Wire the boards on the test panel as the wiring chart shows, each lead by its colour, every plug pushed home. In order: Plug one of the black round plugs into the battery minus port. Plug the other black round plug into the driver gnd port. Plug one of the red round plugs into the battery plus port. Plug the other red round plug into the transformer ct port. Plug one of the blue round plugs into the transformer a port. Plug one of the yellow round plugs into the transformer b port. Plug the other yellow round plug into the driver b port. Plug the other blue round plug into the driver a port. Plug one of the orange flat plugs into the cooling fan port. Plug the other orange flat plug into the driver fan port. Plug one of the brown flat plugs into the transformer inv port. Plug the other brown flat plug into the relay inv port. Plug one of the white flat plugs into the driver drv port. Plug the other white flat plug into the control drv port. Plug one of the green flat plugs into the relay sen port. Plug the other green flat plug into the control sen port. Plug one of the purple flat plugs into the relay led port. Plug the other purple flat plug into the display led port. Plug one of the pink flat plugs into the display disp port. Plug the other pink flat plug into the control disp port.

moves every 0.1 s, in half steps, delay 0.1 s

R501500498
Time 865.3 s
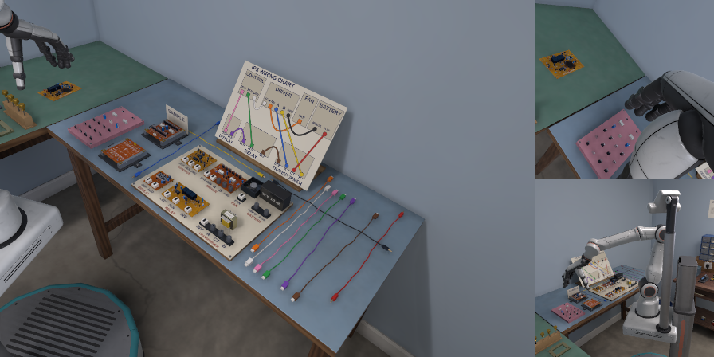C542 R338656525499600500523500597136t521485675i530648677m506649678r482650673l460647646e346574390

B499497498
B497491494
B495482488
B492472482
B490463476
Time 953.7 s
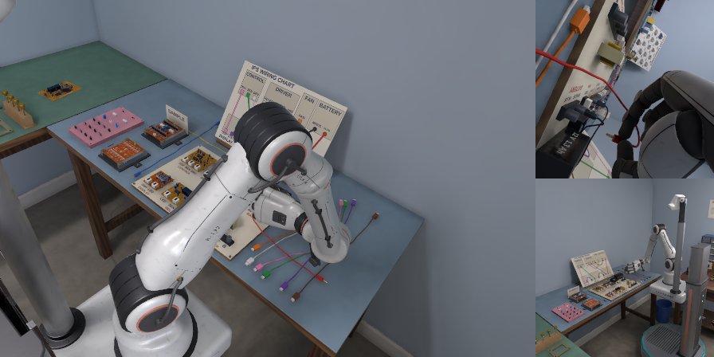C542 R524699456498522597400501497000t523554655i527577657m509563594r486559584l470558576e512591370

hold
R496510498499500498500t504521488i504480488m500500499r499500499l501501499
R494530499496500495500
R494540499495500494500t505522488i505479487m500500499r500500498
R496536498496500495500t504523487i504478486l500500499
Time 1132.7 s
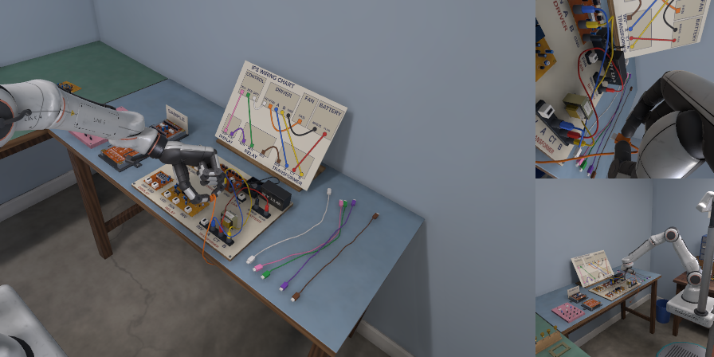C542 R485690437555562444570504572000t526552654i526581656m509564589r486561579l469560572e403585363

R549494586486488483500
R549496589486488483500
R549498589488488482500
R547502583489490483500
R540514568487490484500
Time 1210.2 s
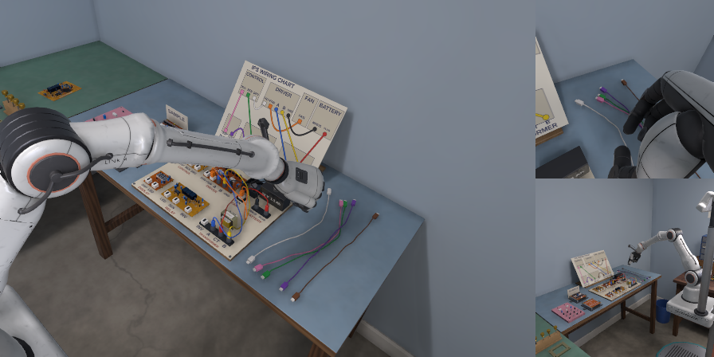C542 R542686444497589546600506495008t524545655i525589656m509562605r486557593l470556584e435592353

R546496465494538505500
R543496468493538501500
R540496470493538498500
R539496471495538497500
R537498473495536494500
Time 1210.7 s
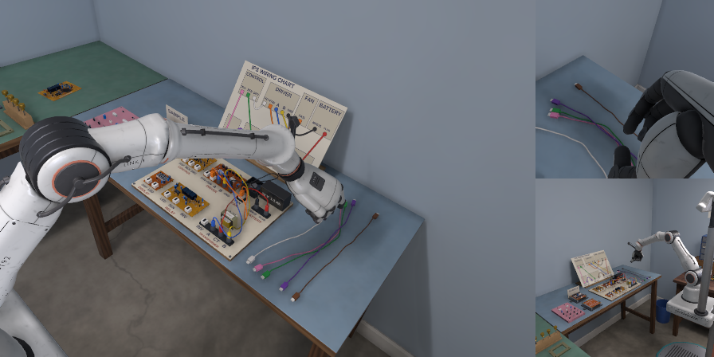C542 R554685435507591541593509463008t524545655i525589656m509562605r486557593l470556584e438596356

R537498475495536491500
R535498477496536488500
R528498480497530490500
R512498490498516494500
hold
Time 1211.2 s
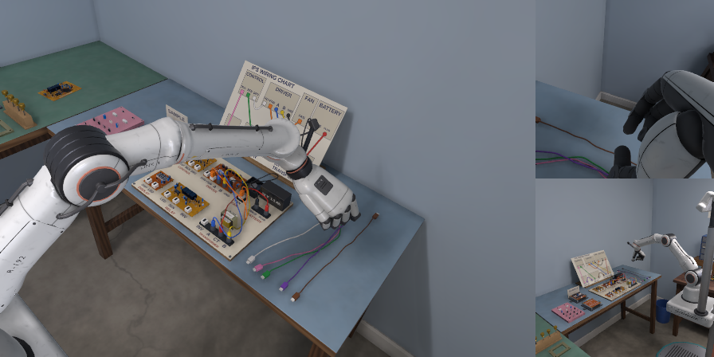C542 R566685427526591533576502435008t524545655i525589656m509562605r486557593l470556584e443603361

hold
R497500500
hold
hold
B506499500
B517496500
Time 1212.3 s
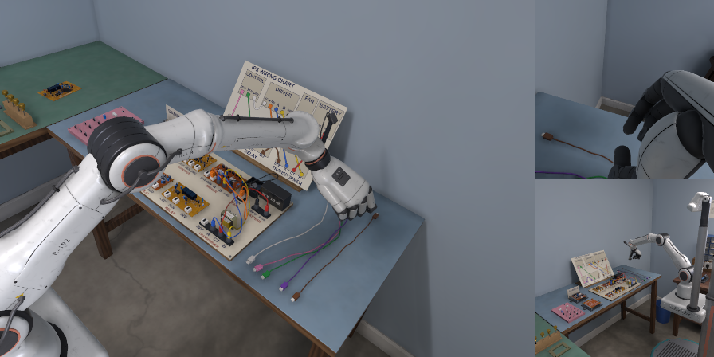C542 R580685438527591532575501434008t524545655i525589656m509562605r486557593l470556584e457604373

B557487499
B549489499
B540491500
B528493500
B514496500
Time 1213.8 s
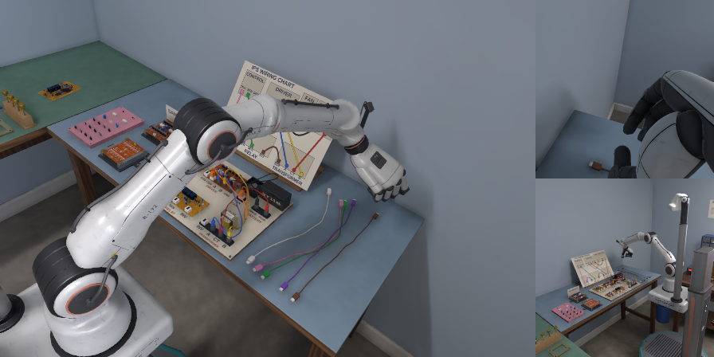C542 R607694461527591531575501433008t524545655i525589656m509562605r486557593l470556584e486608395

R502600537
R500594528
R500582518
R499548508
R498516504
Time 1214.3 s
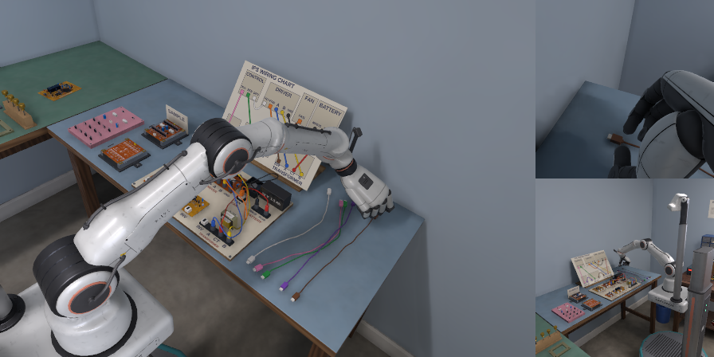C542 R608716467527591531575501433008t524545655i525589656m509562605r486557593l470556584e490621402

hold
hold
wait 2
R499498496
hold
hold
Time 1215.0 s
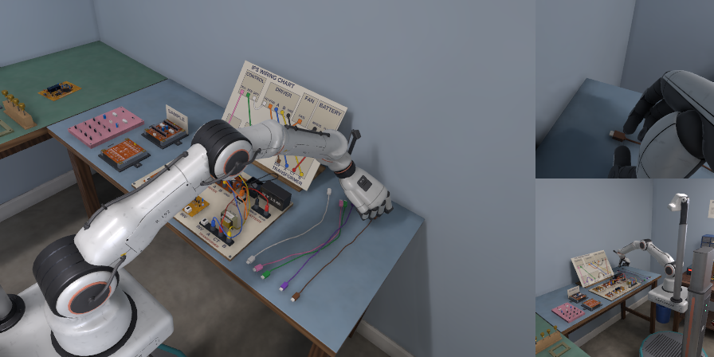C542 R608717468527591531575501433008t524545655i525589656m509562605r486557593l470556584e490622402

hold
R515510493498502501500
R528524487498504501500
R530534486
R522528490502502499500
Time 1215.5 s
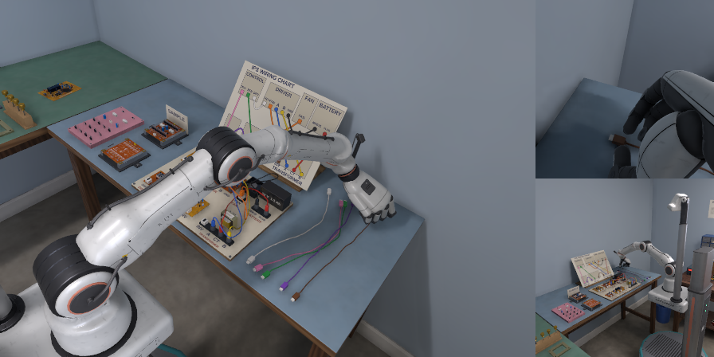C542 R612720466527591530574501432008t524545655i525589656m509562605r486557593l470556584e493626402

R512524493502502499500
R505522496
R500520500
R500514500
R499508498
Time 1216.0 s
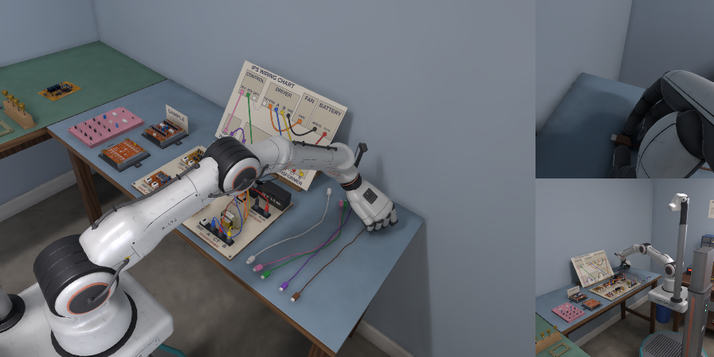C542 R615727465527591531573501431008t524545655i525589656m509562605r486557593l470556584e495633403

hold
hold
Rt500505500i500496500
R497506497
Ri500496500
R496506498t500502501i501496501
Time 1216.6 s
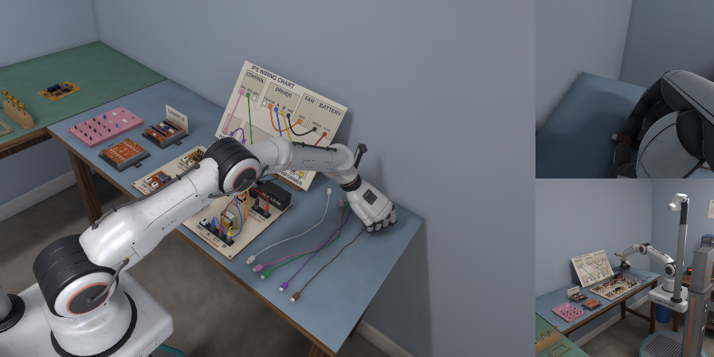C542 R615727465528591531573501432003t525549654i525585656m509562605r486557593l470556584e495633403

Ri500496501
R499508498t499502501i500496501
Rt500500499i500499499
Rt500505497i501495497m500500497r500500497l500500498
Rt501510495i502490494m500500495r500500496l501500496
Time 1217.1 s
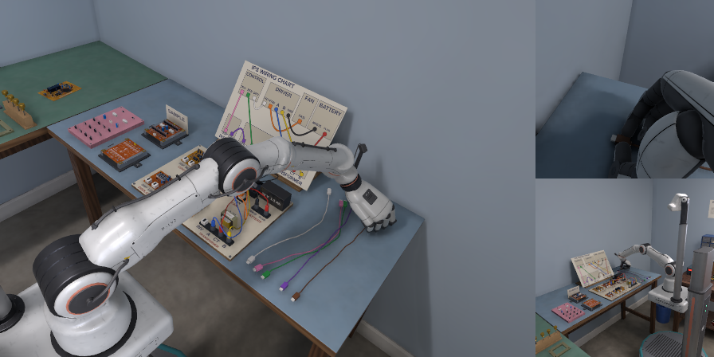C542 R615728465528591531573501432000t525551654i526582656m509562605r486557593l470556584e496633403

Rt501511496i502489495r500500496
Rt501511496i502489495m500500495r500500496l501501496
Rm500500496r500500496l501501496
Rt501512496m500500496r499501496
Ri502489495m500500496r499501496l500501497
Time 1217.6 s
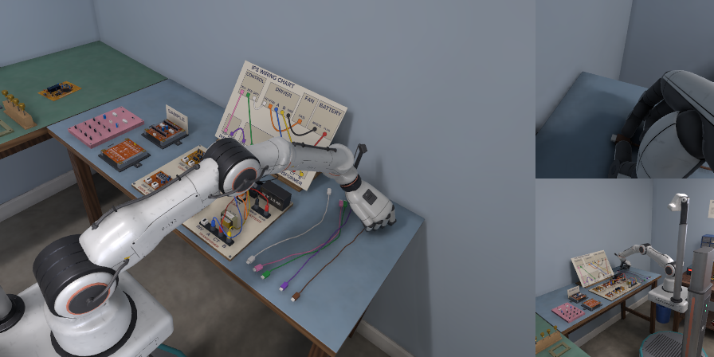C542 R615728465528591531573501432000t525552653i526581656m509562597r486557586l470557578e496633403

Rm500500496r500501496l500501497
Rm500500496r500501496l500501497
Ri502488494m500501496r500501497l500501497
R499492498
R497484497m500502498r499502498
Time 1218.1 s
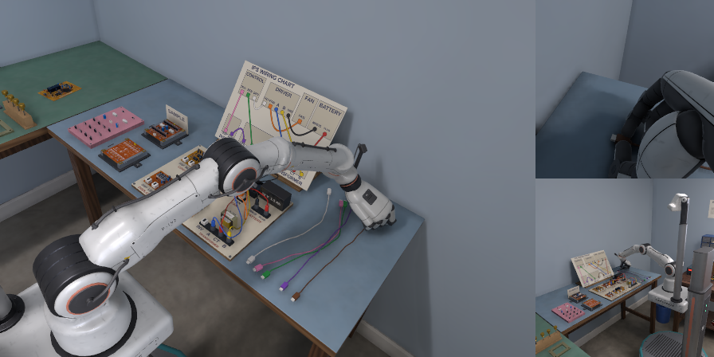C542 R615728465528591531573501432000t525552654i526581656m509563591r486559581l469559573e496633403

R497468493497498500500t501510496i502490495l500501499
R494452489492494499500t500505498i501493497m500501499
R492432481486490499500t500504498i500495497r500502499
R488422469482488500500i500494497
R486412460480486498500t500506497i501493496
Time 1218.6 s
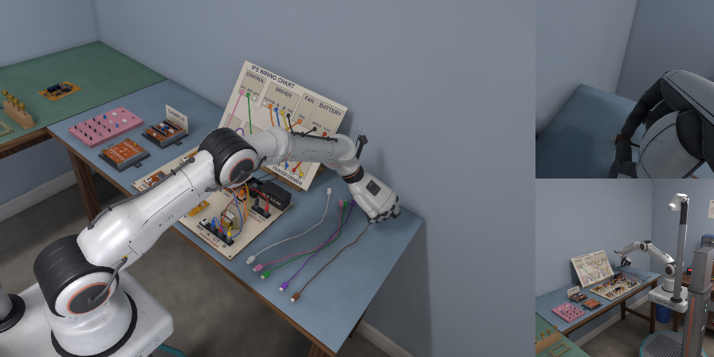C542 R613714461527593524577494437000t525552654i526581656m509565589r486561579l469560572e492622400

R483408454479484499500t501508497i502492496
R482406450476484499500t501509496i502491495
R482406450476484499500t501510496i502490495
R482408450476484499500t502511495i502488494
R484408449476484499500
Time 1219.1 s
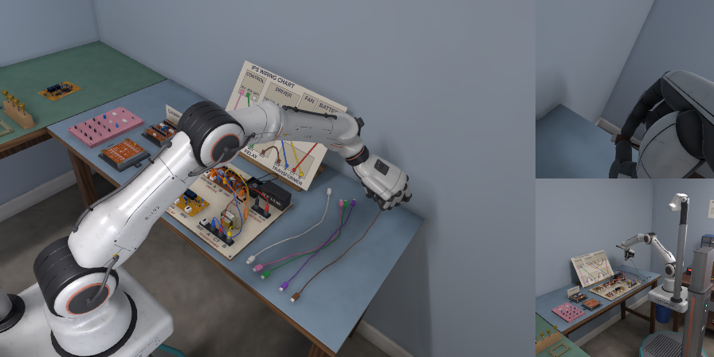C542 R609691449526596509585482451000t525552654i526581656m509565589r486562579l469560572e486607393

R482408450476484499500t501512495i502487494
R482412453479486499500
R483418454479486499500
R485422456479486499500
R484428461482488500500
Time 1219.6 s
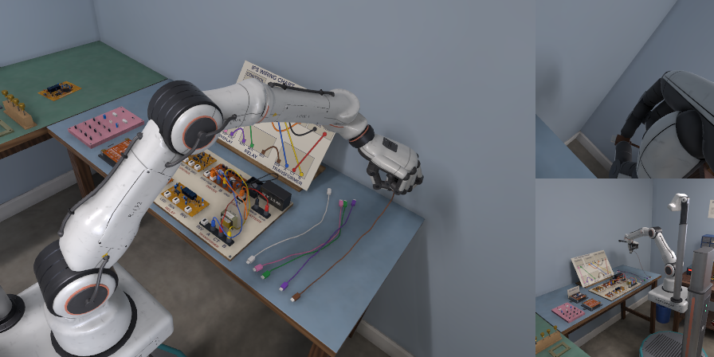C542 R605668435527596493591472469000t524552654i526580657m509565589r486562579l469560572e476593384

R485432463483488498500
R479436465483488498500
R468446467484490500500
R447462476482488500500
R420488488479486499500t502511495i502489494
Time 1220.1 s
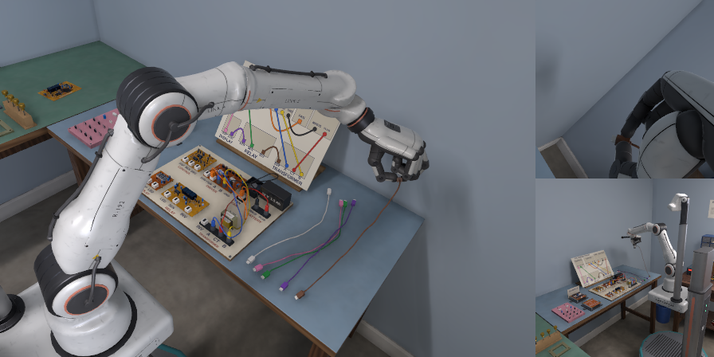C542 R598651425530593481593467484000t524552654i526580657m509565589r486562579l469560572e467584377

R403514499477484498500t502513494i503488493
R399534510476482499500
R400544514476484499500
R400548517476484499500
R397548516474484500500
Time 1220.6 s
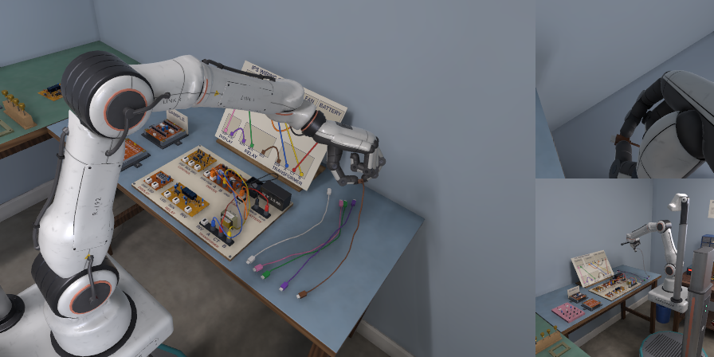C542 R573657425537587467593463507000t525552654i527581657m509565589r486562579l469560572e452577370

R400546517474484500500
R399548515476482502500
R400548514477484500500
R399550515476484502500
R402548515476484502500
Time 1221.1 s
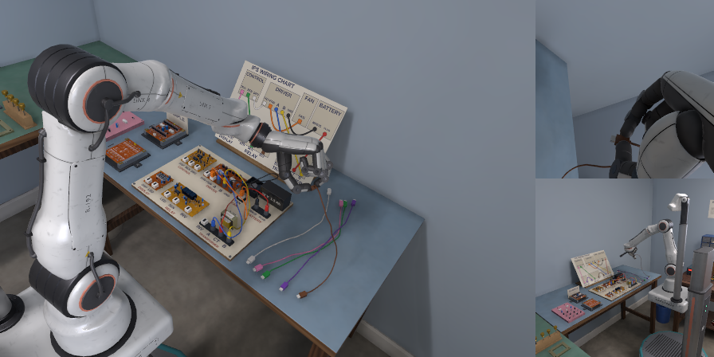C542 R544671429546576454588466533000t525552654i527581657m509565589r486562579l469560572e442574369

R399548515474484500500
R400548514476484499500
R402550515477484500500
R400550514476484502500
R399550515476484502500
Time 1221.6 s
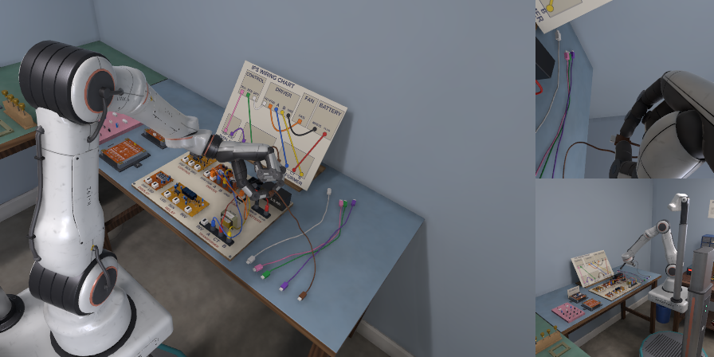C542 R518683433556563446580474554000t525552654i527581657m509565589r486562579l469560572e437575375

R400550514476484502500
R399550515474484500500
R400550514474484500500
R400550514477484500500
R402554513477484500500
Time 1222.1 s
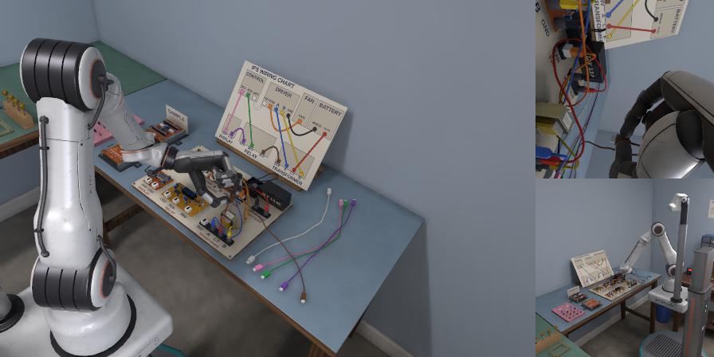C542 R494694437566550443571486569000t525552654i527581657m509565589r486562579l469560572e431579385

R418556513477486500500
R442558508481488502500t503512495i501487493
R467544504487492503500
R487520500
hold
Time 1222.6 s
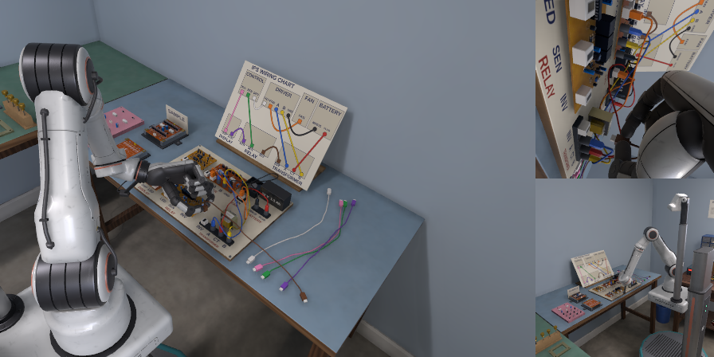C542 R478706440573539444562498579000t526552654i526580657m509565589r486562579l469560572e422586398

Rt502511495i502489494
R500500497t501507497i501493496
Rt501505498i501495497
hold
R502500499
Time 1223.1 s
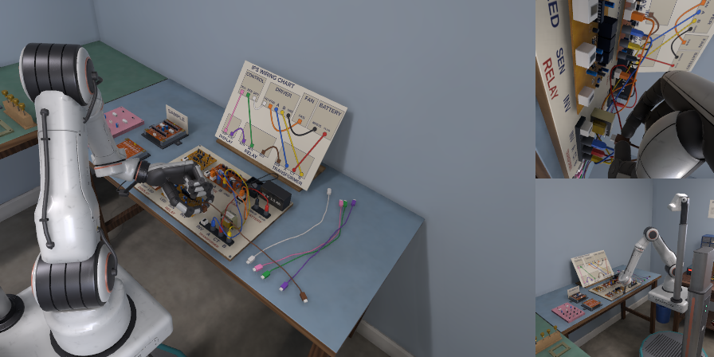C542 R478706440572540444562498578000t526552655i526581657m509565589r486562579l469560572e422586399

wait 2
R500500497
hold
R500502497
R502518499497502503500
R502534499494504505500
R502532499495504504500
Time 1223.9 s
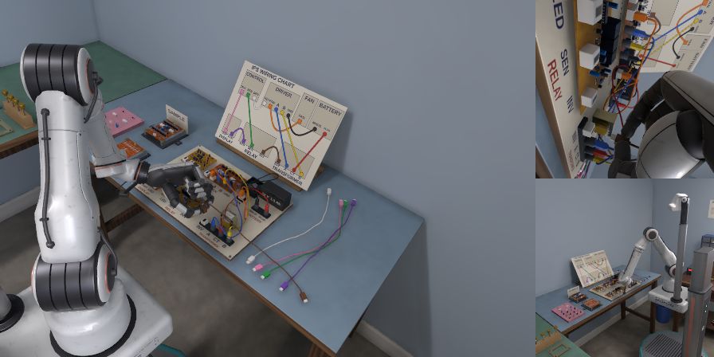C542 R478708440571540443563499578000t526552655i526581656m509565589r486562579l469560572e422588400

R502524499
R500518497t500505498
R500514497
R499508498
Rt501506498i501493497
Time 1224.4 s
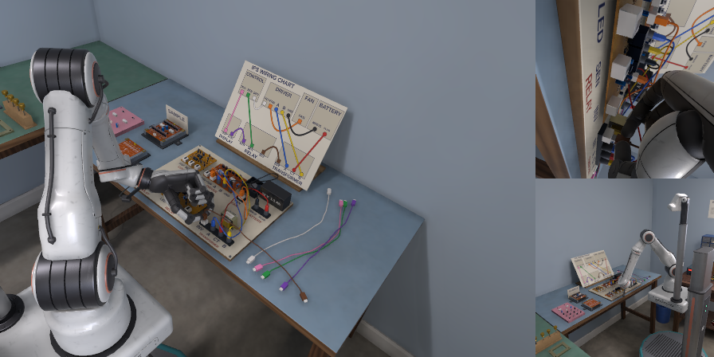C542 R478715440570540441564502577000t525552654i526581656m509565589r486562579l469560572e421592406

Rt501507497i501492496
Rt502508496i502491495
Rt502512495i502487494m500499501r500500501l501499501
Rt503519491i504480489r500499501
R502502496t504525487i505476485
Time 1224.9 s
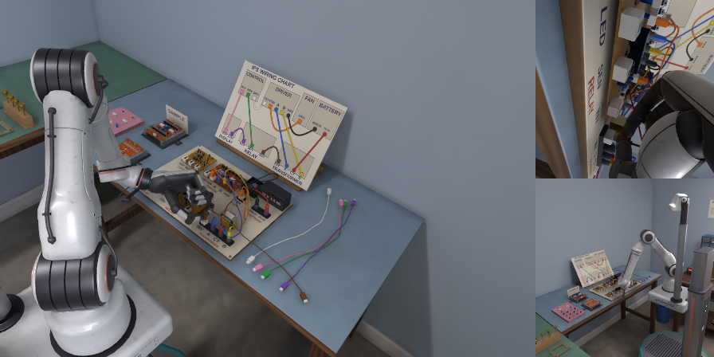C542 R478716440570540441564502577000t525552654i526581656m509564589r486561580l469559572e421592405

R502506493505500496500t504525486i505475484
R501512492511500491500t504526486i505474483r499501499
R501516492511500491500t505525486m500500499l500500499
R501518492506500492500
R501518492503500495500
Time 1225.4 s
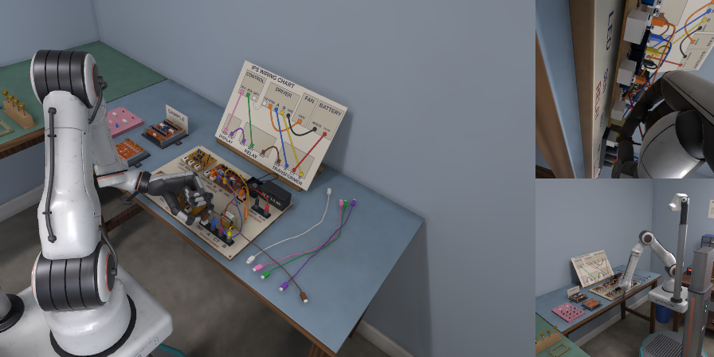C542 R478717440572541443564494577000t522553654i526581657m509564590r485561580l469559573e420594408

R501518492502500496500
R502518493
Rt507525486
hold
hold
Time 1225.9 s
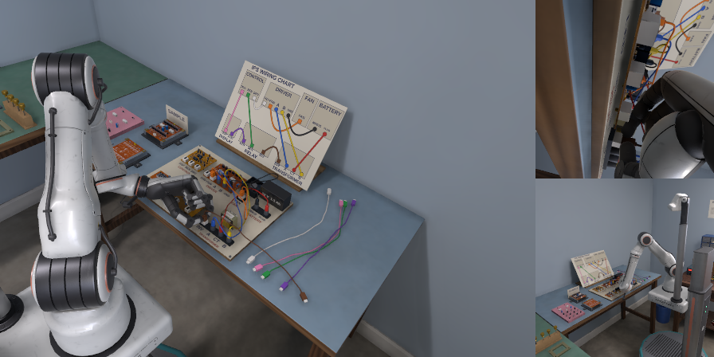C542 R477719440573541445564490576000t519554653i526582657m509564589r485561579l468559572e419596410

R502508493t505513494i502486492
R502504493t501500500i500499500
R504502492t501499500i500501500
Rt501498500i500502500
Rt501497501i500502500
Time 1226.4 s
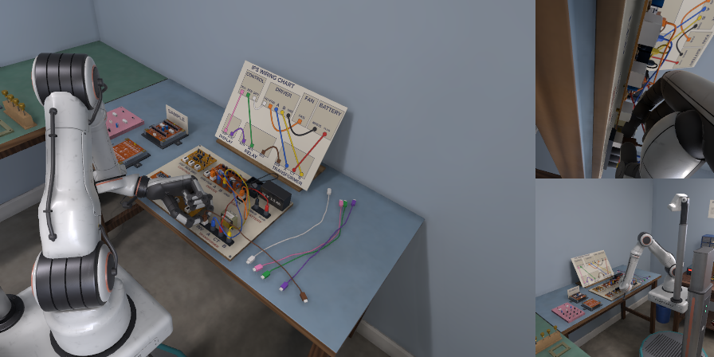C542 R477719439573540444564490576000t518553653i525583658m509564589r485561579l468559572e419596410

R500498497t500497500i500502499
R491490505t502495500i500504499m500499506r500497504l501498504
R482482512t504496501m500499508r501496505l501498505
R480472516503500500500i500501500m500499508r500497510l501498508
R480464516t503499501m500500509r500499507l501499506
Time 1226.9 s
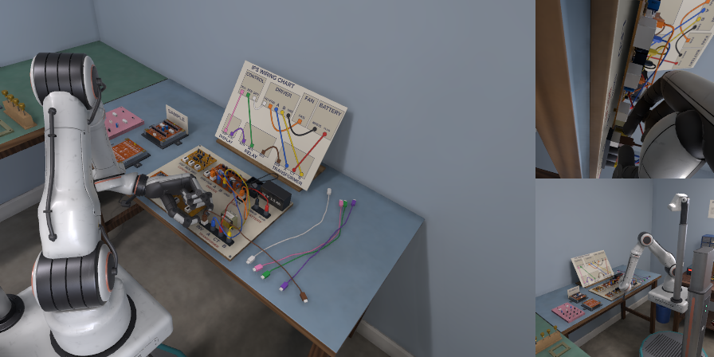C542 R475717441573540444564491576007t521547654i525588657m509562596r486558584l469557576e418594408

R479452515m500500508r500499505l500500504
R479446515r500500503l501500502
R486464509t501500500r500500503l501500502
Rm500500501r500500503l501500502
R502500499r500500502l500500502
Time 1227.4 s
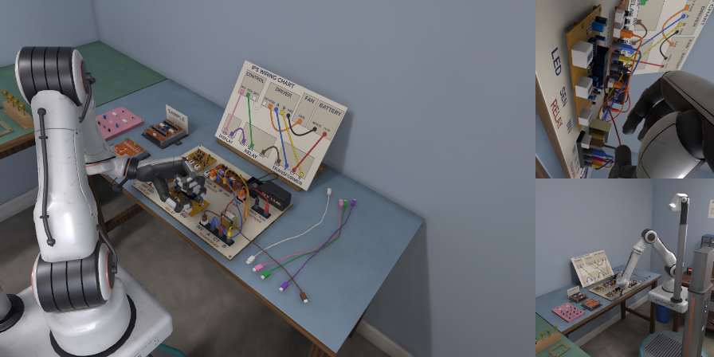C542 R470706445572541445564490576007t524547655i525588657m509562604r486557592l470556583e417590402

Rl500499502
hold
hold
R524476504502488509500t500499500i499500500
R548454508502474519500
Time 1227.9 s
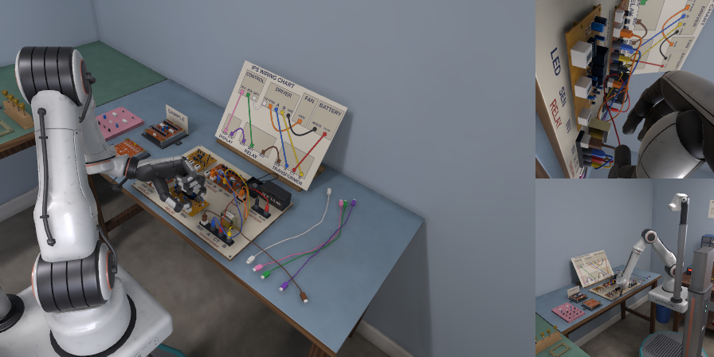C542 R472705446574542447561491579007t524547655i525588657m509562605r486557594l469555585e419588399

R558442505505470522500
R559442506506470521500
R559440509510472518500
R562438509511472517500
R560438508511474514500
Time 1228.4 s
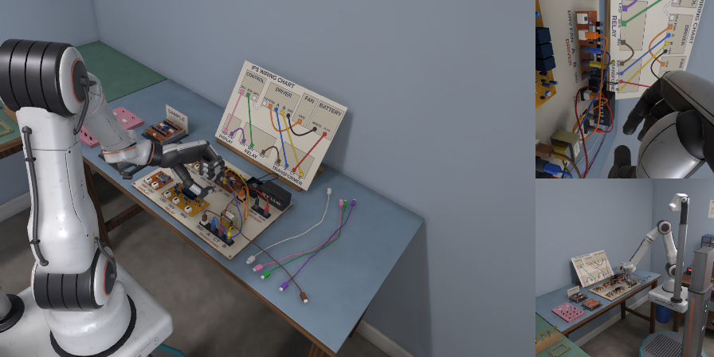C542 R487692449576557468542496591008t524546655i525588657m509562605r486557594l469555585e429575374

R563436508512474511500
R560440508509474508500
R562438509508474504500
R560440510506476501500
R563440508503476500500
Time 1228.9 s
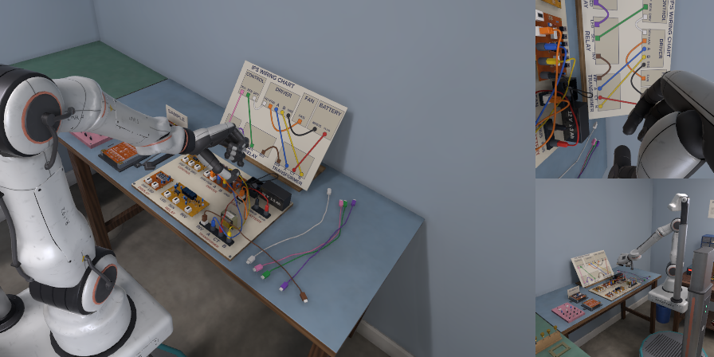C542 R503676453576565490520492598008t524546655i525588657m509562605r486557594l469555585e430571348

R565446504500476500500
R569448496499478498500
R571458486493480498500
R575468478490480498500
R576480467487482500500
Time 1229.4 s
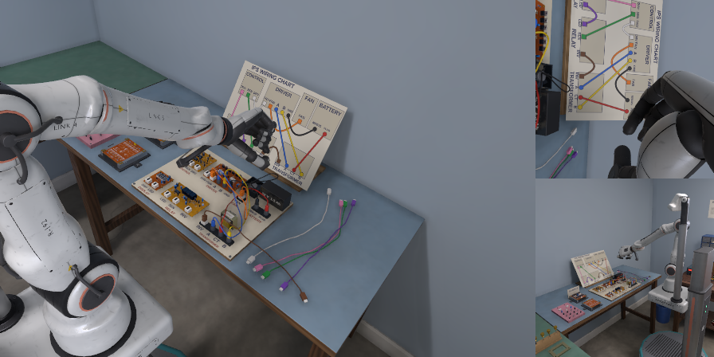C542 R521663454577564504498495600008t524546655i525588657m509562605r486557594l469555585e425572342

R573490456483482501500
R573494454481480502500
R571500455480480504500
R571508450477480506500
R564514448476480509500
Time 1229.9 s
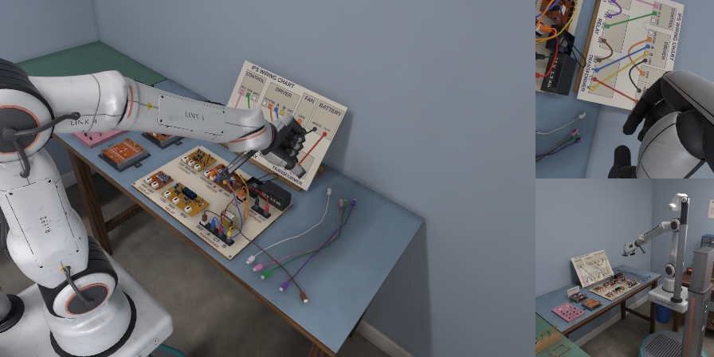C542 R541661442574567508479512597008t524546655i525588657m509562605r486557594l469555585e428571348

R554524443475478510500
R543534445476476512500
R528540449476476515500
R516542453476478515500
R509544457477478516500
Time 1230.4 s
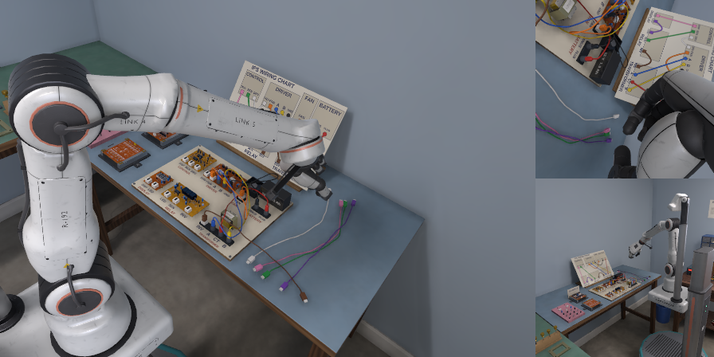C542 R553670428564576508455529585008t524546655i525588657m509562605r486557594l469555585e441572355

R504546461477476516500
R504544463477474516500
R502542465478474518500
R504542463478476518500
R503542466478476518500
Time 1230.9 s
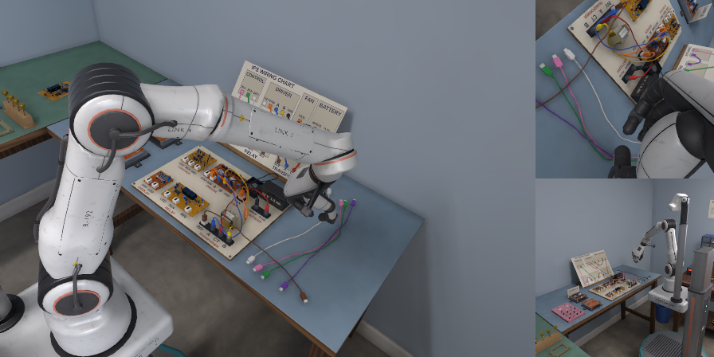C542 R553683417550586505432535564008t524546655i525588657m509562605r486557594l469555585e456576360

R502542467480474516500
R502540467480474516500
R502538467480474516500
R502538467480474516500
R502540467478474518500
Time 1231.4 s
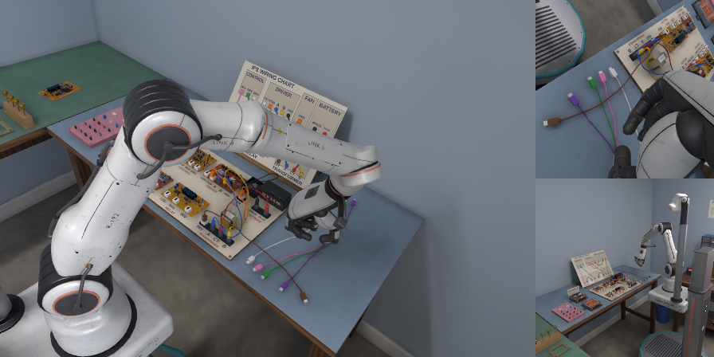C542 R554695406534594499412532535008t524546655i525588657m509562605r486557594l469555585e474585366

R503538469478474518500
R502536470480474516500
R502536470480474516500
R502536470480472516500
R501536473481474518500
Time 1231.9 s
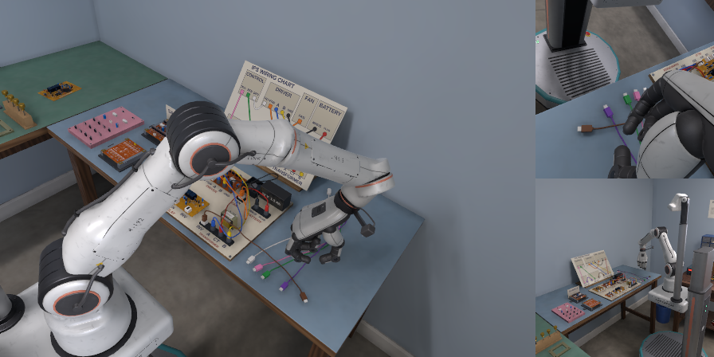C542 R554705398520597489403522509008t524546655i525588657m509562605r486557594l469555585e485594371

R500536474481474518500
R501534476480474516500
R500536482480472516500
R500534487481474515500
R497522493488484510500
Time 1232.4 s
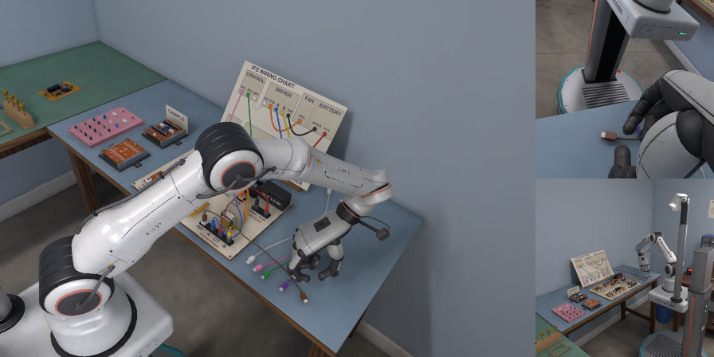C542 R554715391508597476402504481008t524546655i525588657m509562605r486557594l469555585e495607378

R497506497
hold
hold
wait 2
R498498501
R497498503
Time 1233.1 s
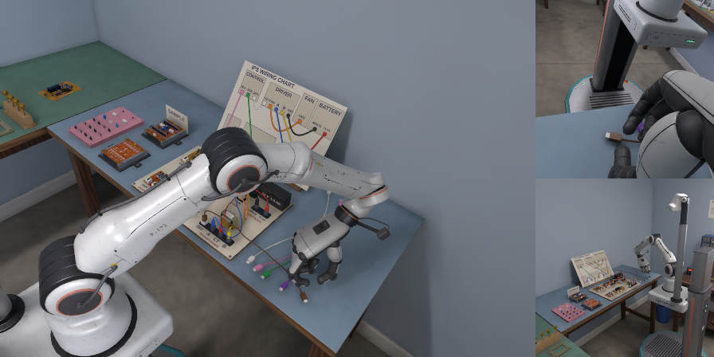C542 R554717390507596472403500477008t524546655i525588657m509562605r486557594l469555585e497611381

hold
hold
hold
R487510490500488500500
R476522483499478498500
R473528483499474498500
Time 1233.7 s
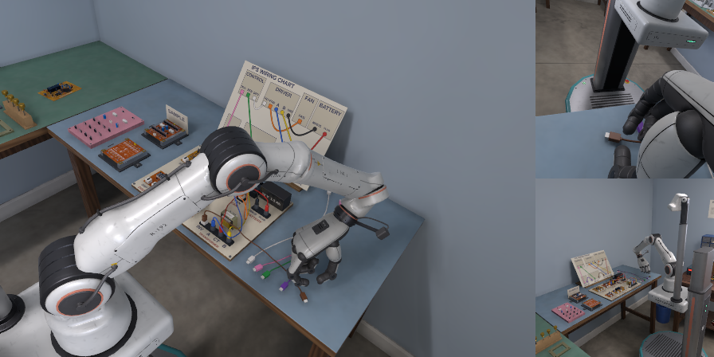C542 R553718390508596473404500474008t524546655i525588657m509562605r486557594l469555585e496610381

R477526485500476500500
R484526490500486500500
R491526495
R496522498
R499518498
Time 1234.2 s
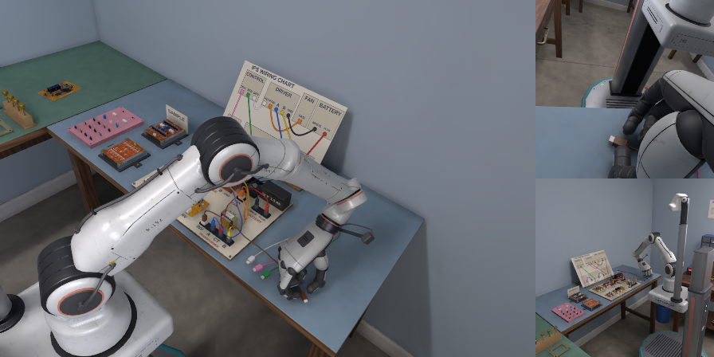C542 R549726387513596474409501458008t524546655i525588657m509562605r486557594l469555585e494607382

R499510498
hold
Rt500499501
Ri500501501
Rt500502501i500498501
Rt500504501i500496501
Ri500495500
Rt500503500i501495500
